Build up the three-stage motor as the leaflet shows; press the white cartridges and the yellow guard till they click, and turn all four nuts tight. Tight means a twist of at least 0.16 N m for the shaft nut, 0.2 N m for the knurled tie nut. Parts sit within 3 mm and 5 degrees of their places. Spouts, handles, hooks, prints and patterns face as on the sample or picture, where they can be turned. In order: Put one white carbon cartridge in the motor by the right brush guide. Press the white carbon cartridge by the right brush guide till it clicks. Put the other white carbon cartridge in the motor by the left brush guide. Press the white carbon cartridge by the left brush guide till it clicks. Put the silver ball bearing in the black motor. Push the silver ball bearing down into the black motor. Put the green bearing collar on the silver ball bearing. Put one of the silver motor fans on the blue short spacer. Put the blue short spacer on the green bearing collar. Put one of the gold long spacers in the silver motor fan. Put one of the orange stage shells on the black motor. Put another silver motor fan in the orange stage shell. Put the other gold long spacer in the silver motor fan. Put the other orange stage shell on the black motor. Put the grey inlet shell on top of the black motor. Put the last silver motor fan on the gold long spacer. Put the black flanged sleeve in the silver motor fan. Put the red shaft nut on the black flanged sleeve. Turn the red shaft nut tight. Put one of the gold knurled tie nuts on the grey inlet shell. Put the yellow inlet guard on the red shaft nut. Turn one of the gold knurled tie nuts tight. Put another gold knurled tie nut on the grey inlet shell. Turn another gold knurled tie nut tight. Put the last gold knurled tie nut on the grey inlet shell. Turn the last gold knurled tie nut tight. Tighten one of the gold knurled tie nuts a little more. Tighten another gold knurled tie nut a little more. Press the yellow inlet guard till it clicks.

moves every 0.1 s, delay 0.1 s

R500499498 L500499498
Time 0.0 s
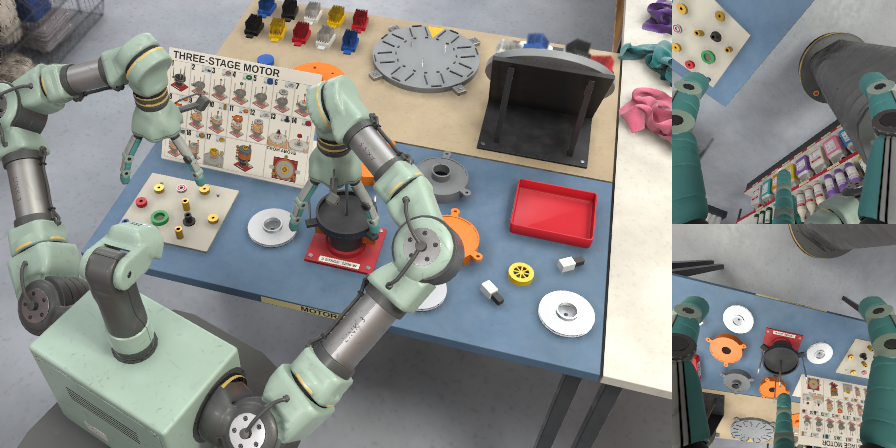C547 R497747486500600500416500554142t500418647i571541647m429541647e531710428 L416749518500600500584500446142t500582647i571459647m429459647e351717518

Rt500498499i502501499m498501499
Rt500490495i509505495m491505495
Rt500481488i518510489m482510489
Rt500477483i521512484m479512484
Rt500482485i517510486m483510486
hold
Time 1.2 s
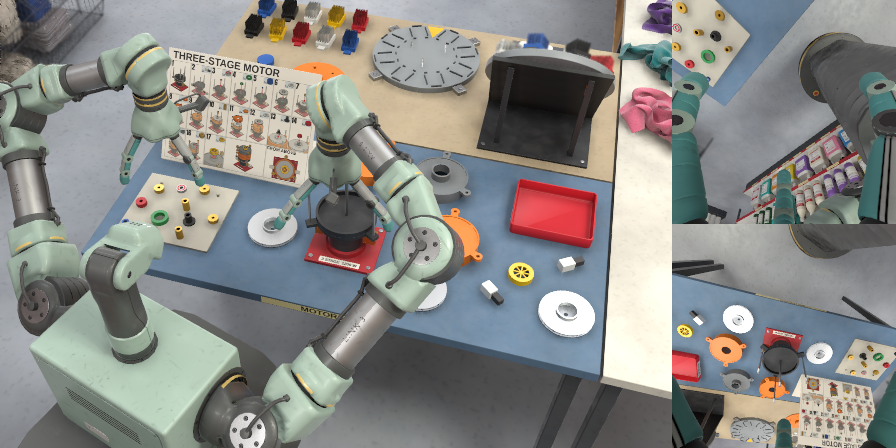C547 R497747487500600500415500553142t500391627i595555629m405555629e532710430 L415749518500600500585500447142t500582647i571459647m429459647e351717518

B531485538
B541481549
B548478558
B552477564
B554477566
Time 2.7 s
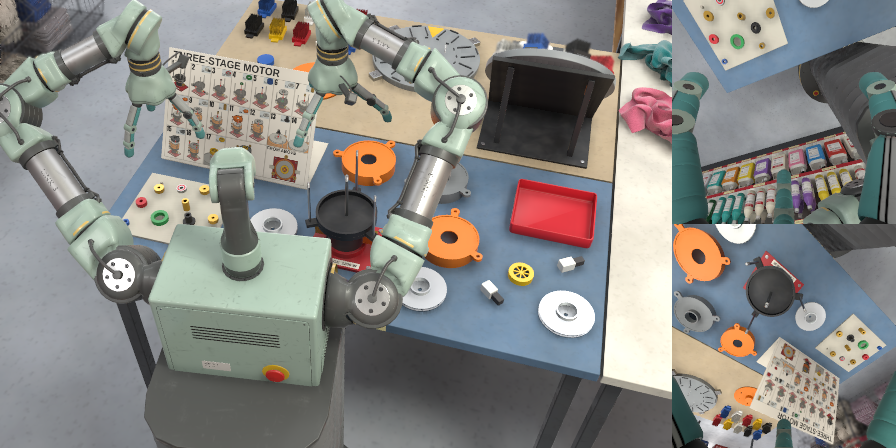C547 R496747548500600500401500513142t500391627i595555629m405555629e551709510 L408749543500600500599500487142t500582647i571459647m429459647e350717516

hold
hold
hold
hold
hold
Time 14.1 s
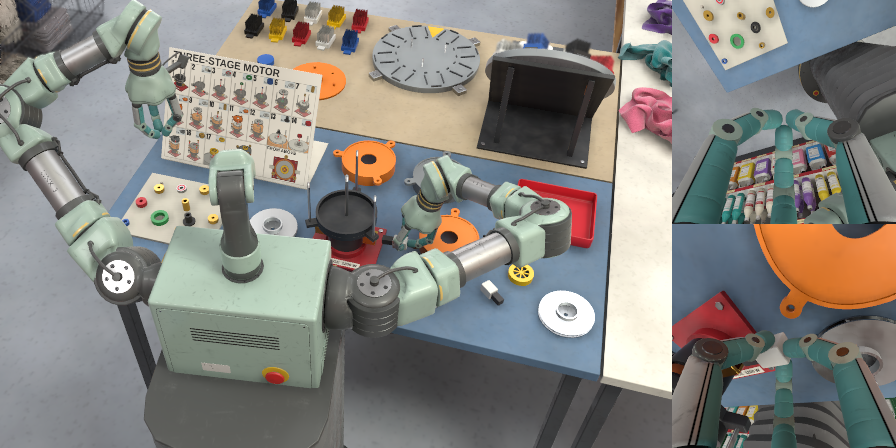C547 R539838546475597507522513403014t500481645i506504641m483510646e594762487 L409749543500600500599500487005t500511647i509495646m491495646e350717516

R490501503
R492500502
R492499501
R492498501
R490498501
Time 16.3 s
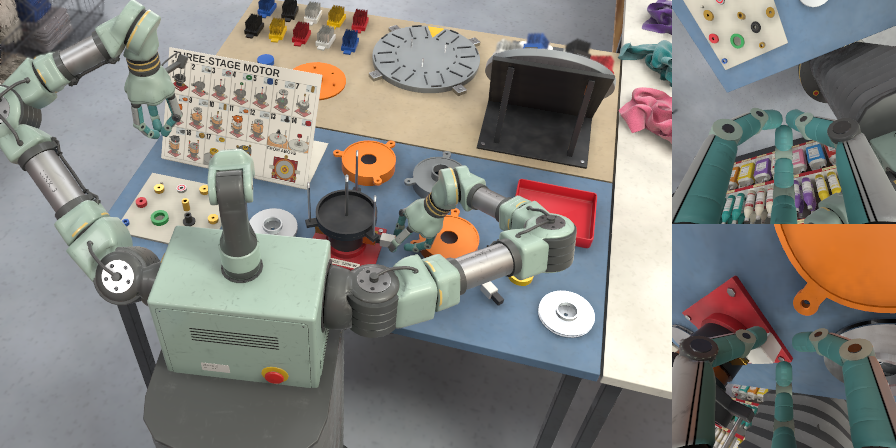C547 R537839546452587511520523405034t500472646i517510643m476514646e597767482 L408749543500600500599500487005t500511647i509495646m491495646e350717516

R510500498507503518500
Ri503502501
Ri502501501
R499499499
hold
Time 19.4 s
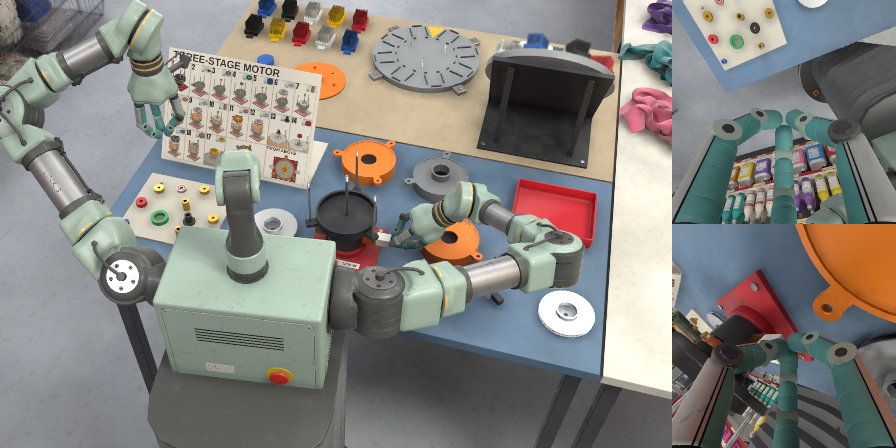C547 R533839548437576519510533406001t500496643i511506647m495508645e598772477 L410749543500600500599500487005t500511647i509495646m491495646e349718516

R517481490t500470509m482497504
R531475486500497496500t500472508m483498504
R544478479497494486500t500483505
R556489471493492477500t500512497m503501499
R560496466491490471500t500520495m510503497
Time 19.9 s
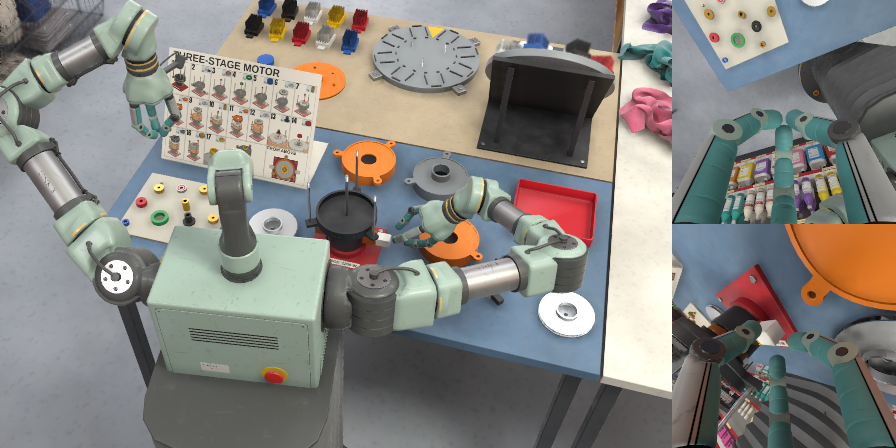C547 R542833543442580515517530406031t500466653i511506647m477504650e601767469 L408749544500600500599500487005t500511647i509495646m491495646e350717516

R561499465489489470500t500518495m511503497
R560499465488488469500t500509497m507501498
R559499466487488470500
R557500467486487470500e499485502
R550501470485487471500e497486510
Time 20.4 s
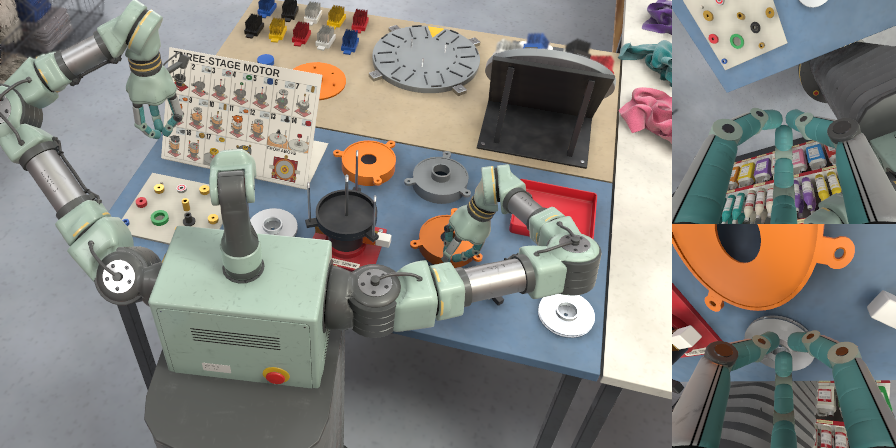C547 R566834531474596498537508408011t500486647i511506647m488507647e602762466 L409749543500600500599500487005t500511647i509495646m491495646e350717517

R540501476484487471500e494484521
R526500484487489476500e493488524
R514499491491493484500e494492520
Re497496510
hold
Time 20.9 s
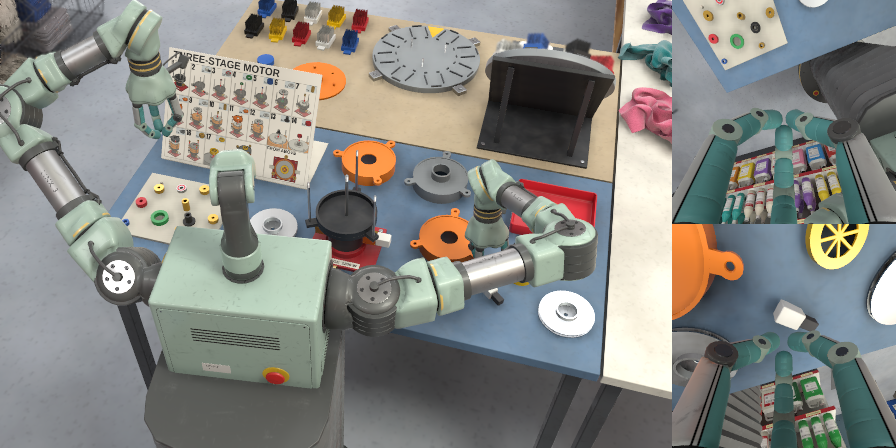C547 R582834521510597479549477416010t500487647i511506647m488506647e601757471 L409749544500600500599500487005t500511647i509495646m491495646e350717517

hold
hold
R502507504t500497500i503502500m497502500
R503517508t500488500i510506500m490506500
R503529509t500486500i513507500m488507500
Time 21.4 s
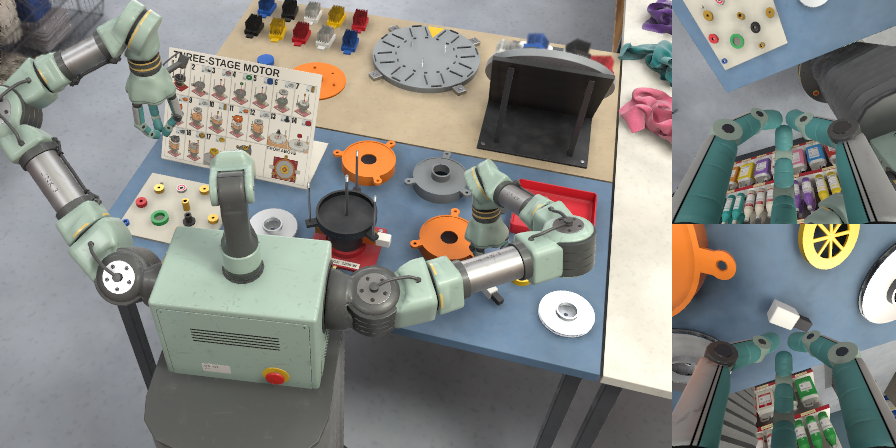C547 R583835521513597478549474417011t500486647i512507647m488507647e601757472 L409749543500600500599500487005t500511647i509495646m491495646e350717516

R502534505m490506500
R500531502
R500523499i502502500
R499512499
hold
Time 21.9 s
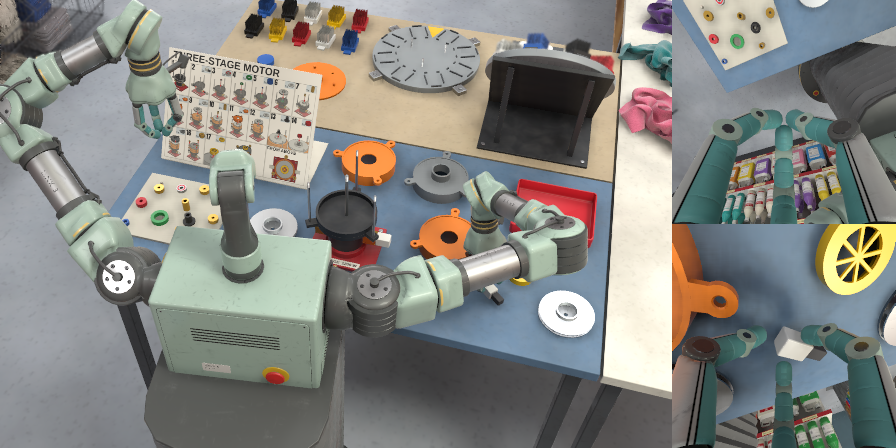C547 R584847524513597477549474417039t500472647i524513647m476514647e599762476 L409749544500600500599500487005t500511647i509495646m491495646e350717516

hold
Rt500499500
hold
Rt500498500
R500499499500499500500t500508500i493495500m508496500
Rt500511500i490494500m511494500
R500499499500498500500t500512500i489494500m511494500
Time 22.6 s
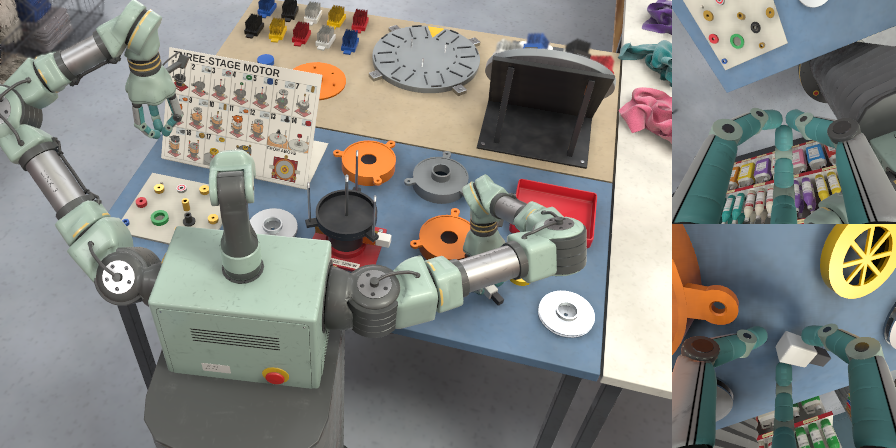C547 R584848524513597478549474417037t500474646i523513647m477513647e599762476 L409749543500600500599500487005t500511647i509495646m491495646e350717516

Rt500504500i496498499m503498499
R499499499t500503497i491496494m509495494
Rt500510493i480489487m520489487
Rt500519487i471484478m530484478
Rt500517489i470486479m530486478
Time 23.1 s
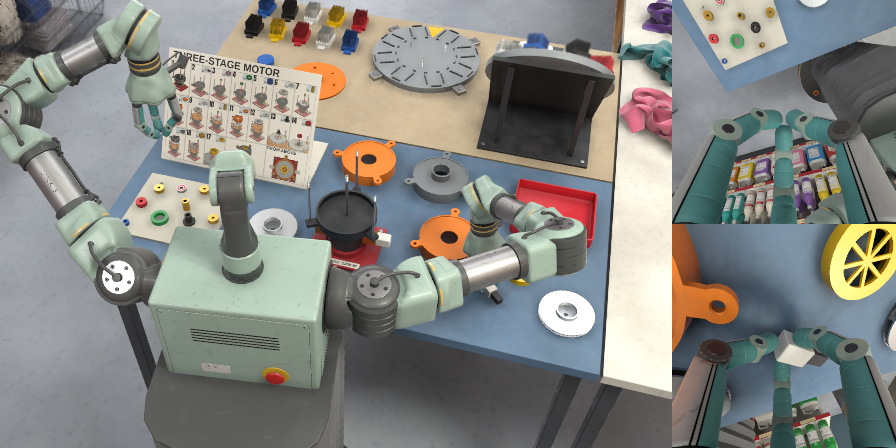C547 R584848524513597478551474418017t500487644i517507645m482506646e599762476 L409749543500600500599500487005t500511647i509495646m491495646e350717516

R499493499t500515491i470488480
R498483499500501499500t500514492m530488480
R491469502501500499500
R479457507501497500500
R466449512501494500500
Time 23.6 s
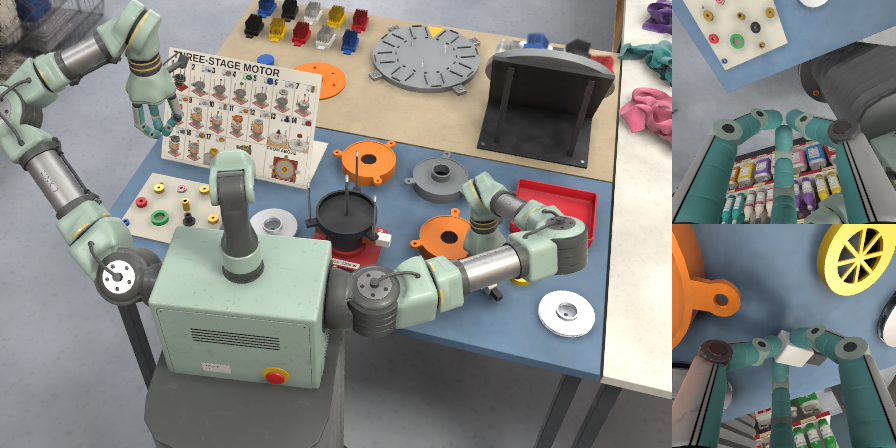C547 R583845524513597478550474417014t500489642i517505645m483505645e599761476 L409749543500600500599500487005t500511647i509495646m491495646e350717516

R457446515500492501500
R453446517500491500500
R451447517500490501500
R451448517500489500500
R451448517500490501500
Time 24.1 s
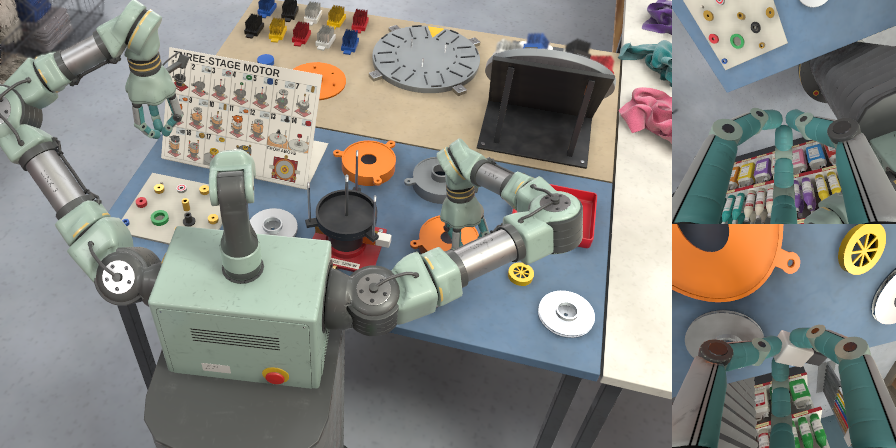C547 R568824530515597480558475423014t500489642i517505645m483505645e596751483 L409749544500600500599500487005t500511647i509495646m491495646e350717516

R451448517500490500500
R451447517500490500500i470489480m530489480
R450447517500490500500
R450448517500490500500
R449450518500490501500
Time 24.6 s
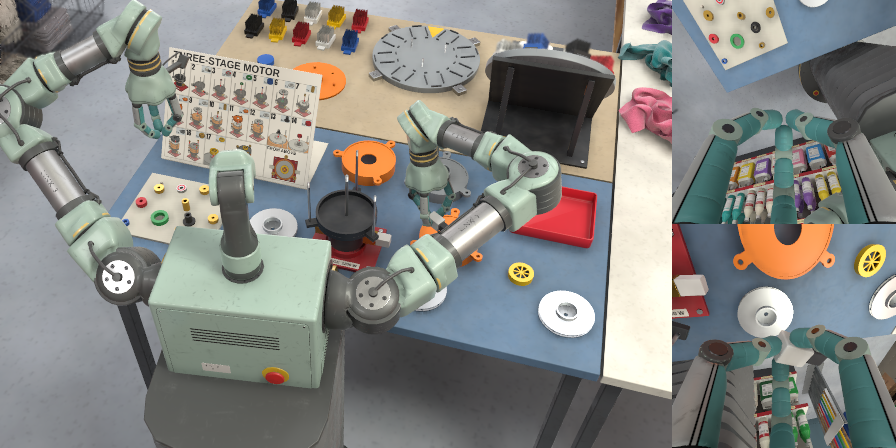C547 R548803537518597483569475432014t500489642i517505645m483505645e586739496 L409749544500600500599500487005t500511647i509495646m491495646e350717516

R447454518500490501500
R444460520500490500500
R439468521500490500500t500513492i469490479
R436477523500490500500
R434486524500490500500
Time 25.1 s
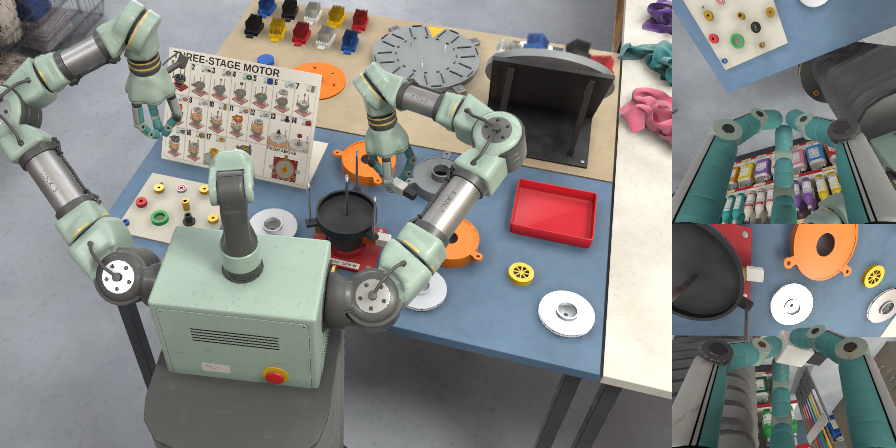C547 R526786545520597485578475442014t500489642i517505645m483505645e569726508 L409749543500600500599500487005t500511647i509495646m491495646e350717516

R433493524500489500500
R432497524501490500500
R432499524501490500500
R432499524501490500500
R434505523500490500500m531489479
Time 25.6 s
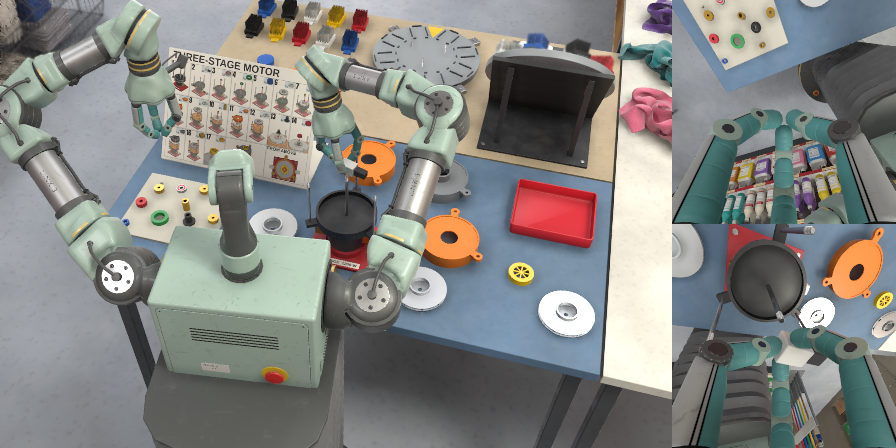C547 R499782555522597488585475454014t500489642i517506645m483505645e544722521 L408749544500600500599500487005t500511647i509495646m491495646e350717516

R437514523500489500500
R445529520500490500500
R455544516500490500500
R468557511500491500500
R479564507
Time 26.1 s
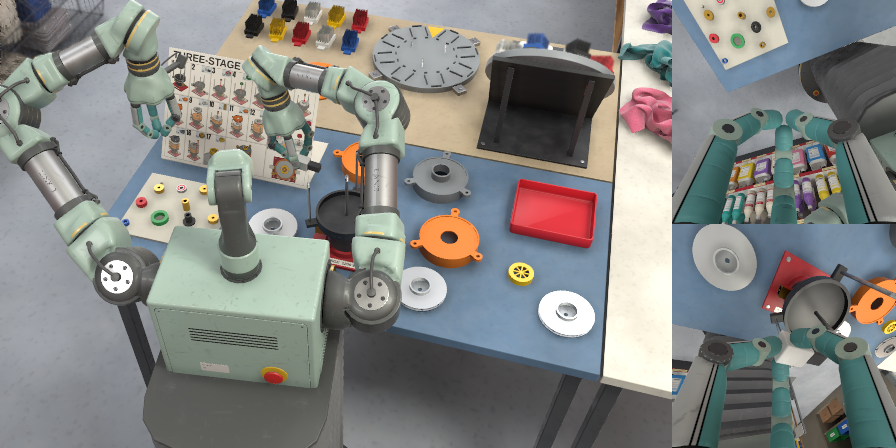C547 R474790565524597491591474467014t500489642i517506645m483505645e518728530 L408749544500600500599500487005t500511647i509495646m491495646e350717516

R488568504501496500500e488551515
R495570501
R499571499
R500570498t500512493i468490479m532490479
R500562498
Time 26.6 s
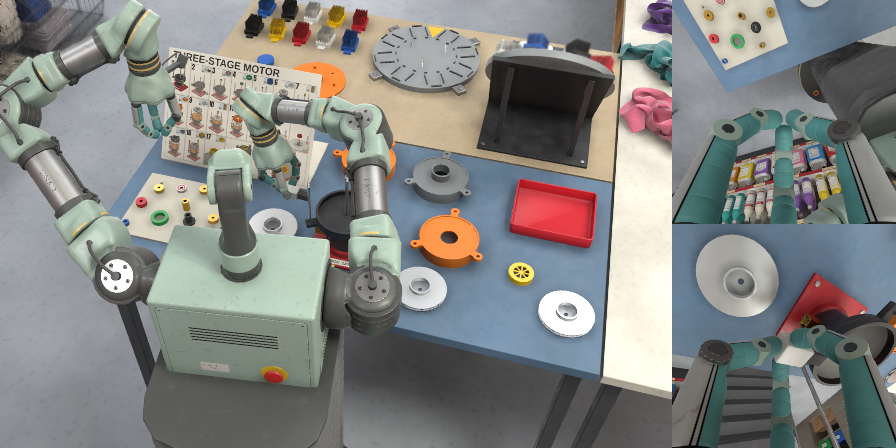C547 R468818567525596493593474473014t500489642i517506645m483505645e513747535 L408749544500600500599500487005t500511647i509495646m491495646e350717517

R501549498
R501532498
R501517498
R501506499
R501500499
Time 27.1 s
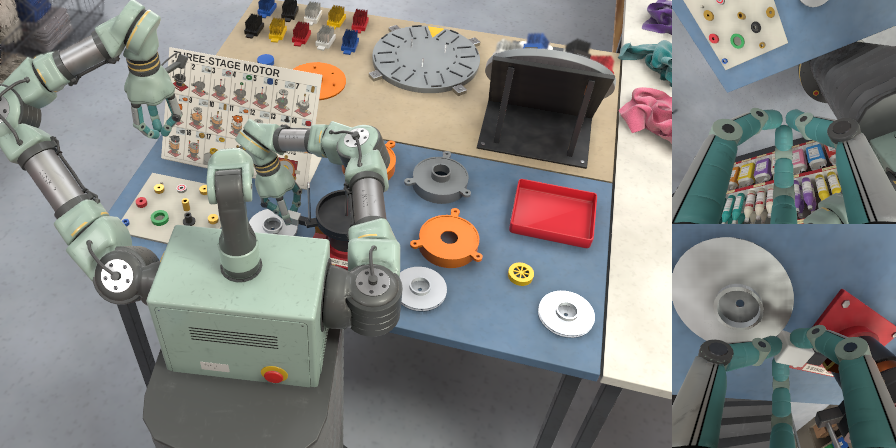C547 R468837567525597493593474473014t500489642i517506645m483506645e512760536 L408749544500600500599500487005t500511647i509495646m491495646e350717517

hold
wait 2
Rt500511494i467491478m532490478
R502498498
hold
hold
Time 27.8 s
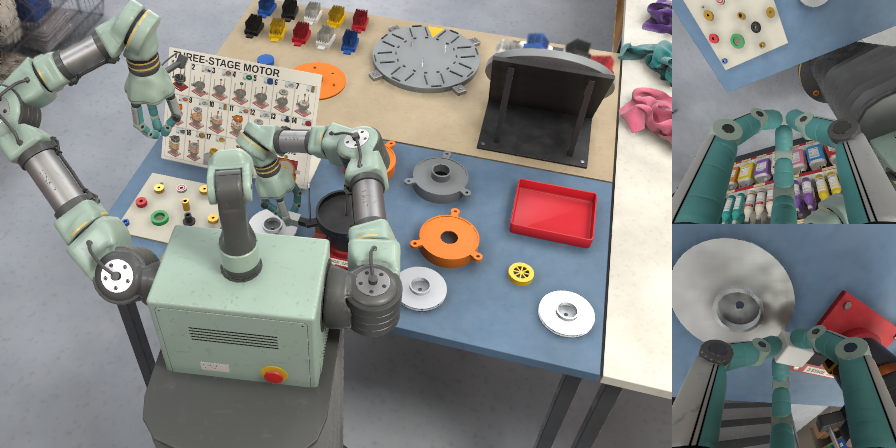C547 R468838567525597493593474473014t500489642i517506645m483506645e512760536 L408749544500600500599500487005t500511647i509495646m491495646e350717517

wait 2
R505500497498500499500
R509502496496501498500
R512502495495501497500
R511502496
R510500496i467490477
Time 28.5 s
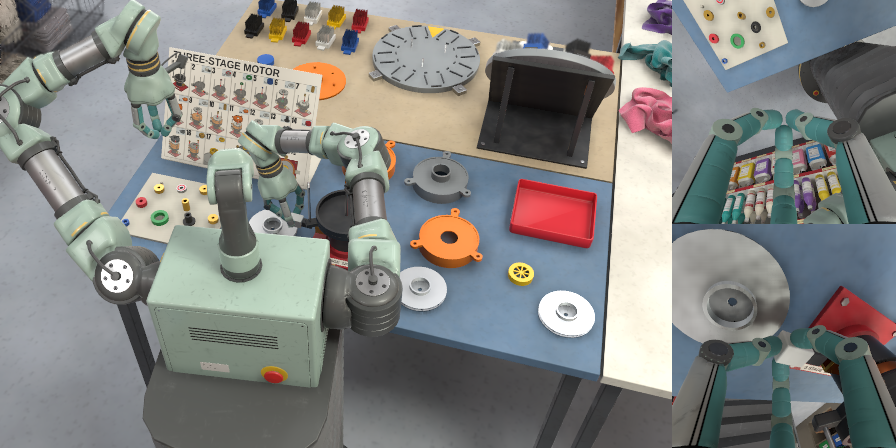C547 R471838566527596489592471473014t500489642i517506645m483506645e512760536 L408749544500600500599500487005t500511647i509495646m491495646e350717517

R509499496t500510494
R510498496
R510498496m533490477
R511499496
R510499496
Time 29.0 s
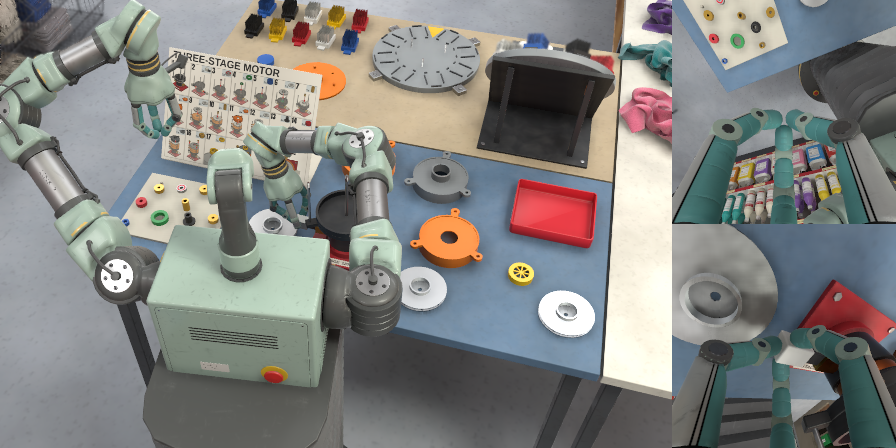C547 R474838565528595488592470473014t500489642i517506644m483506645e516760536 L408749544500600500599500487005t500511647i509495646m491495646e350717517

R508499496
R507499497
hold
hold
hold
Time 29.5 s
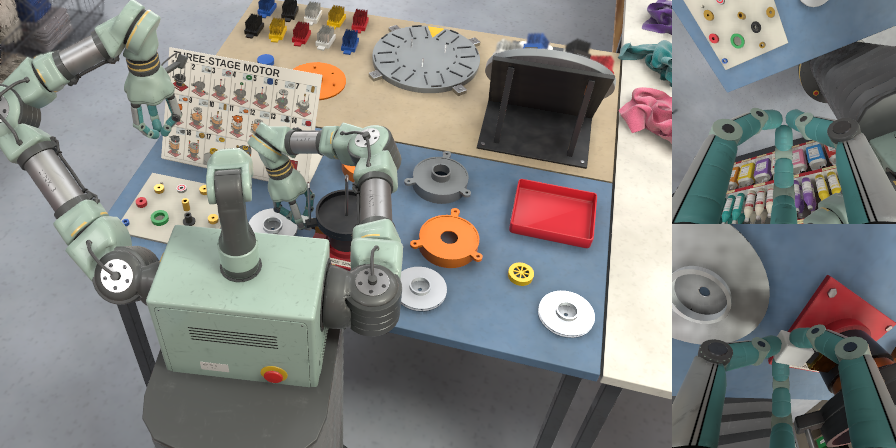C547 R476839564527595488592470473015t500489642i517505644m484505645e518760536 L408749544500600500599500487005t500511647i509495646m491495646e350717517

R502499498499499500500t500508496i475490484m526492484
R501498499t500503499i490498496m510497496
R496491500t500499500i500501500m499500500
R490480502500501500500t500498500i501502500m498501500 L502500499500499500500
R485462503t500497500i502502500m498502500 L506507501499495497500
R484446503t500495500i503502499m498502499 L511516503498491493500
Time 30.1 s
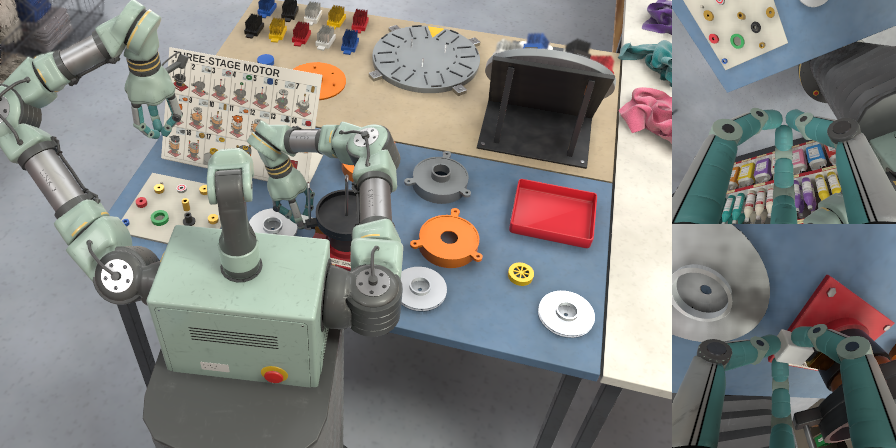C547 R475837565528595488592470474019t500488643i519506645m481506645e516759536 L409749544500600500599500487005t500511647i509495646m491495646e350717517

R490435502501500500500t500490502i506505501m495506501e490461496 L519530507496488490500
R498430500501499500500t500489503i505506501m495506501 L527542510496486489500
R506428499503497501500t500490503i504506502m496506502 L534551512495486489500
R514428498504495502500t500494502 L538555513495486489500
R521429497505494503500t500496501 L539556513494486489500
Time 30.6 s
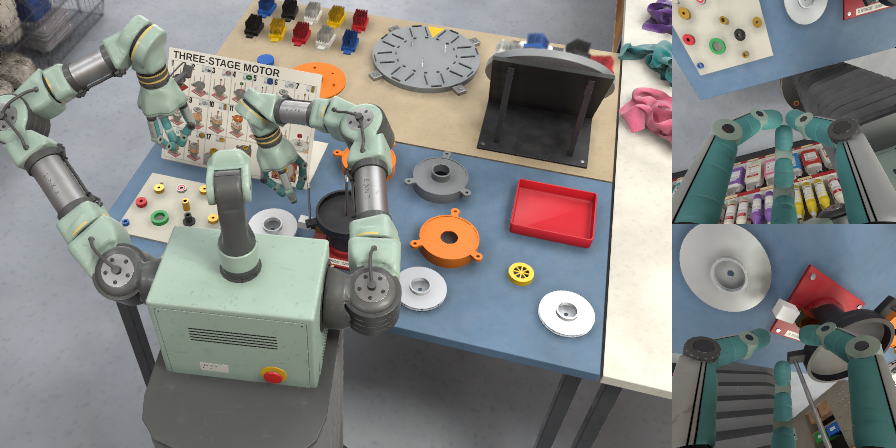C547 R471813566528596489592471474036t500475645i524512646m476512646e514743534 L416761547512599496599488503005t500511647i509495646m491495646e350730524

R528433496506494502500m499501500 L538556513494486489500
R540444495506494502500 L537556513493486490500
R552457495506494502500i500501500 L536556513493486490500
R564474494506494502500e563486479 L537556513493486490500
R571486495506494502500 L538556513492486490500
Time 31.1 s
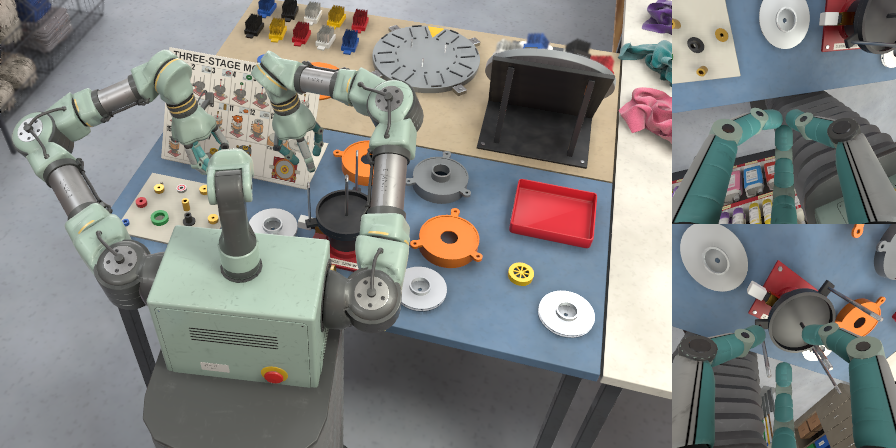C547 R486787565524597500595476480041t500471646i525514647m475514647e533723525 L433787554529595491593474525005t500511647i509495646m491495646e355753535

R574495494506493502500 L538556513492486490500
R574498494506493502500 L537556514491486490500
R573498494506493502500 L536556513491487490500
R572497494506494502500 L536556513491487490500
R572496494507494501500 L536557513491487491500
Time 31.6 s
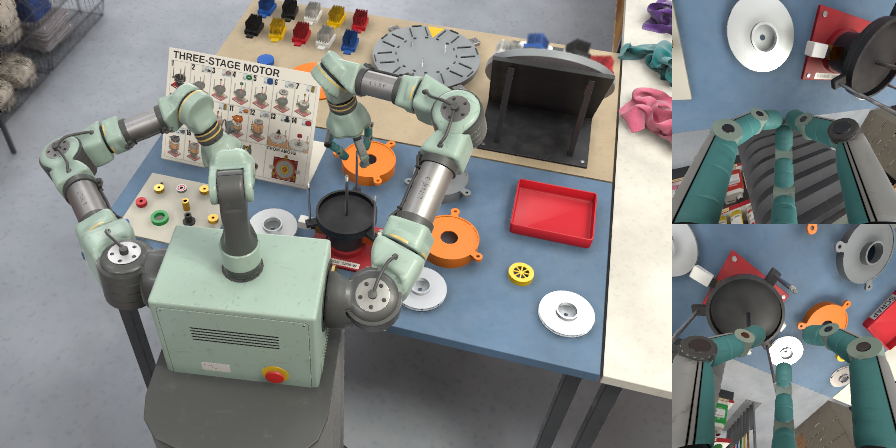C547 R512785564521597510597480487041t500471646i525515647m475514647e556723516 L447807559542590486583467544005t500511647i509495646m491495646e359769538

R573495494507494501500 L537557514490487491500
R573493495507494501500 L536556514490488491500
R573490495506494501500 L534553513489488491500
R572489495506494501500 L528544510489488491500
R571488494507494500500 L520533507489489492500
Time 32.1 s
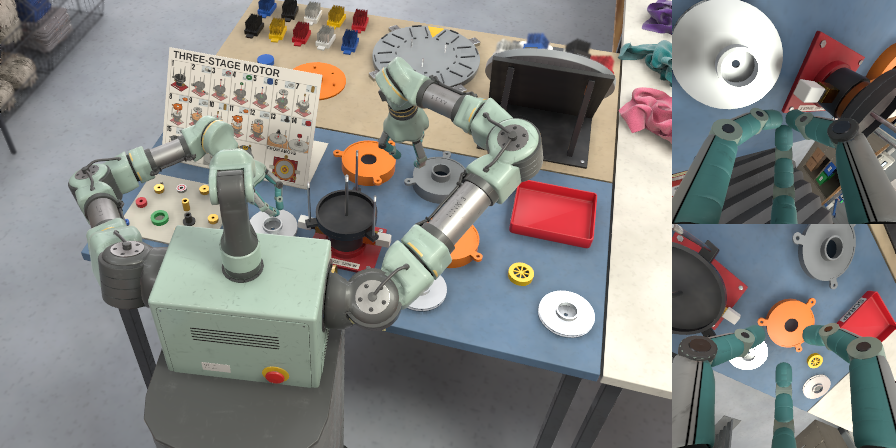C547 R542783563517596520598484494041t500471646i525515647m475514647e578726498 L462830565556581483570465562005t500511647i509495646m491495646e369789539

R571488494507494500500 L511519504492492494500
R571488494507494500500
R570488495507494500500
R567489495507494500500
R556491495507494500500
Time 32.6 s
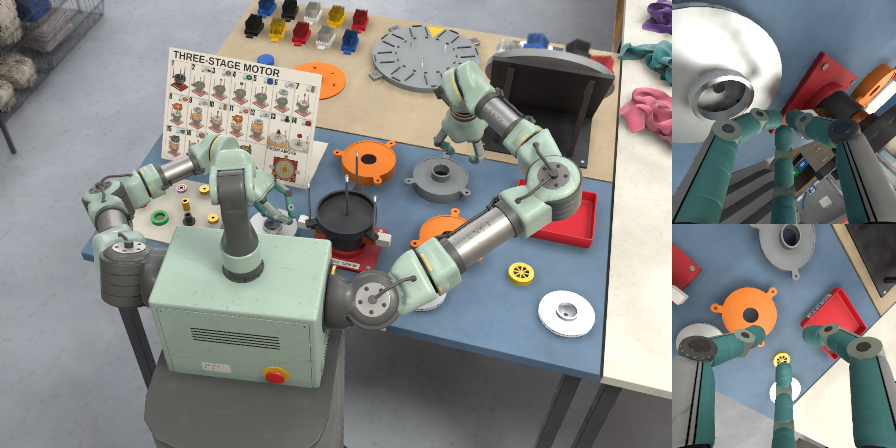C547 R571778562514594531599485501041t500471646i525515647m475514647e592732480 L467839567564574481560467573005t500511647i509495646m491495646e373798537

R542492496507494499500
R524494497
hold
hold
hold
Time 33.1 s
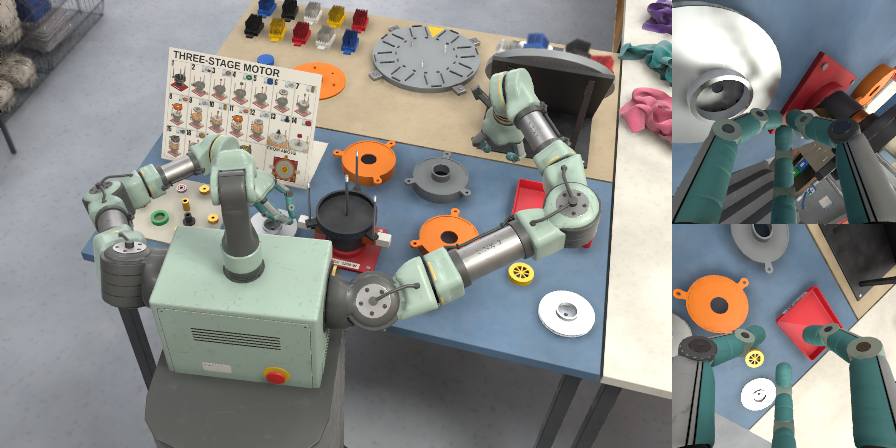C547 R588776561512591539599485507041t500471646i525515647m475514647e597737471 L468839567564574481560467573005t500511647i509495646m491495646e373798537

R499498499500500500500
R499499499
hold
hold
L500498499
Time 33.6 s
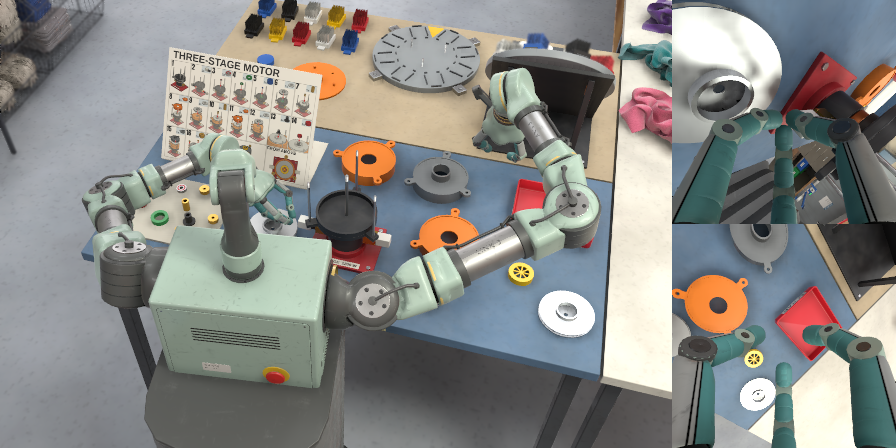C547 R588776561512591539599484507041t500471646i525515647m475514647e597737471 L468839567564574481560467573005t500511647i509495646m491495646e373798537

R498498499
hold
L499498499
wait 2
Rt500508500i493496500m507496500 L503499496
Rt500511500i490494500m511494500 L507499495
Rt500511500i490494500 L510499494
Rt500504499i494496498m506497498 L510499495
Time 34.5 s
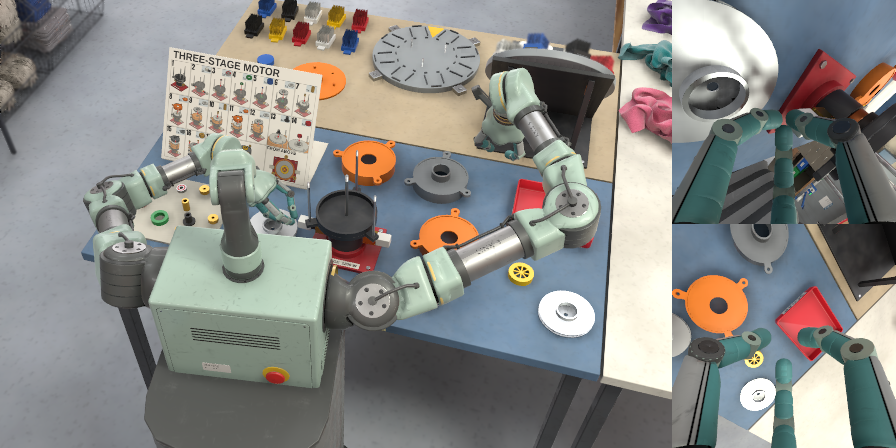C547 R588776561512591539599484507023t500481646i517510647m483510647e597737471 L470839566564574481560467573005t500511647i509495646m491495646e374798537

Rt500517492i479488487m521488487 L510499495
Rt500502499i496498498m504498498 L511498495
Rt500514494i483490490m517490490 L514497494
Rt500495504i506504505m494504505 L517496493t500504502
Rt500500501i500500501m500500501 L519496492t500506503m498502501
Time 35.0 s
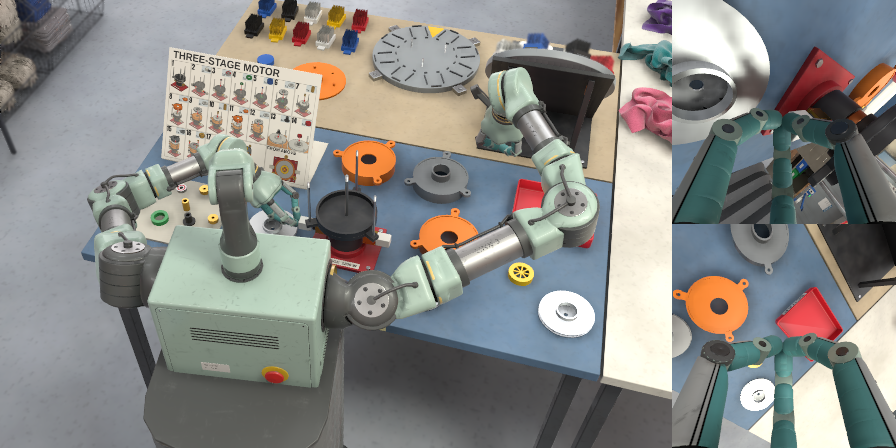C547 R587776562512591539598484507000t500491643i506503642m494503642e597737471 L472839566564575481560467573002t500505644i509494646m493492646e376798538

Rt500496502i503503503m497503503 L521496490t500508504m497503501
Rt500502499i497499499m503499499 L522496490t500509505
Rt500497502i504503503m496503503 L520495490t500510506m495503502
L520495489t500512506m494504502
L519495489t500514507m493504503
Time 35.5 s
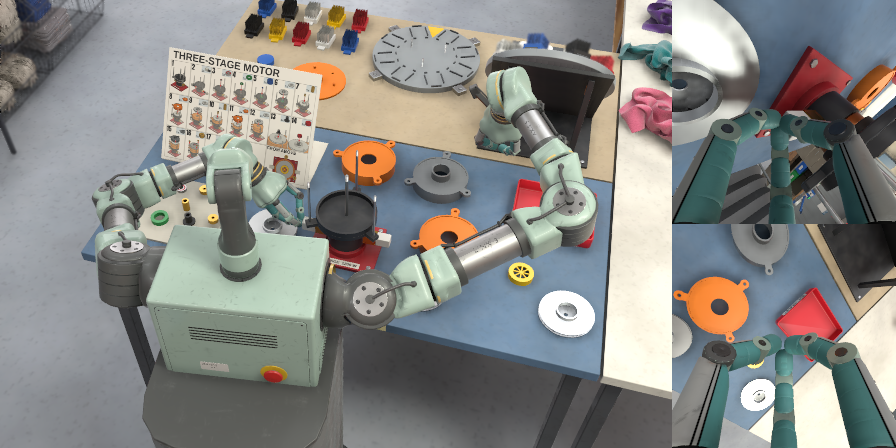C547 R586776562512591539598484507006t500488645i509505645m491505645e597737471 L475839566563575482560468573001t500504643i510494647m495492645e378798539

Lt500516508
Lt500518508m492505503
Ri501500500 Lt500519508m491505503
Lt500521509m490506503
Lt500522509
Lt500524509m489506503
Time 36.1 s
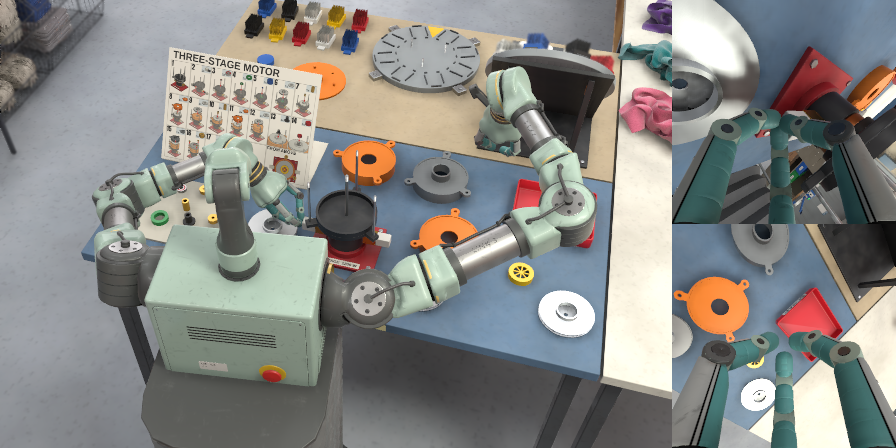C547 R586776562512591539598484507012t500486647i512507646m488507647e597737471 L475839566563576482560468574001t500504643i510494647m495491646e379798539

R505501497 Lt500525509m488507503
R506501496 Lt500527509m487507503
R506501496 Lt500528510m487507504
Lt500529510i499501500m486508504
Lt500529510m485508504
Lt500530510m484508504
